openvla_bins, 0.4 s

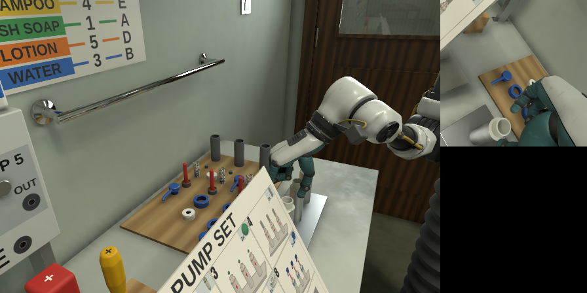R 142 97 654, 3 90 43, -100 2 3, 26, tips 16 19 124, 16 74 125, 6 44 67, -10 41 60, -22 40 54. Base. Camera 515, -3 -90 -43

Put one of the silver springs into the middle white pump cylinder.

127 127 132 128 128 128 66 128 128 128 128 128 128 128 128 131 128 128 131 129 127 131 128 128 128
